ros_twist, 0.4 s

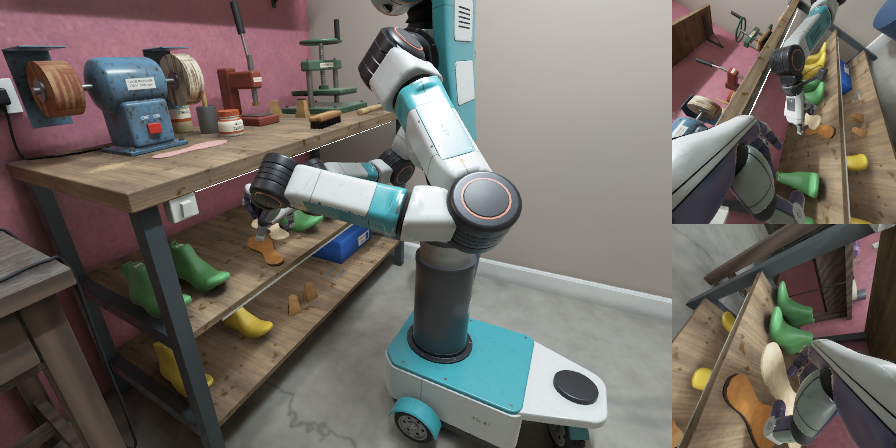R 455 185 583, 48 -25 -84, 46 89 0, 16, tips 17 22 105, 17 74 105, 7 33 70, -8 28 64, -17 31 56. L 303 377 709, 48 3 -88, -57 77 -28, 38, tips 15 -9 115, 15 -87 116, 6 -36 87, -9 -31 78, -18 -33 70. Camera -234 876 1021, 51 -76 -41, -84 -54 -6

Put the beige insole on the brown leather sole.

right_twist: {linear: {x: 0.094, y: -0.046, z: -0.078}, angular: {x: -0.02, y: -0.03, z: -0.02}}
right_gripper: {position: 0.000}
right_thumb: {thumb_x: 0.000, thumb_y: 0.000, thumb_z: 0.000}
right_index: {index_x: 0.000, index_y: 0.000, index_z: 0.000}
right_middle: {middle_x: 0.000, middle_y: 0.000, middle_z: 0.000}
right_ring: {ring_x: 0.000, ring_y: 0.000, ring_z: 0.000}
right_little: {little_x: 0.000, little_y: 0.000, little_z: 0.000}
left_twist: {linear: {x: 0.000, y: 0.000, z: 0.000}, angular: {x: 0.00, y: 0.00, z: 0.00}}
left_gripper: {position: 0.038}
left_thumb: {thumb_x: 0.000, thumb_y: 0.000, thumb_z: 0.000}
left_index: {index_x: 0.000, index_y: 0.000, index_z: 0.000}
left_middle: {middle_x: 0.000, middle_y: 0.000, middle_z: 0.000}
left_ring: {ring_x: 0.000, ring_y: 0.000, ring_z: 0.000}
left_little: {little_x: 0.000, little_y: 0.000, little_z: 0.000}
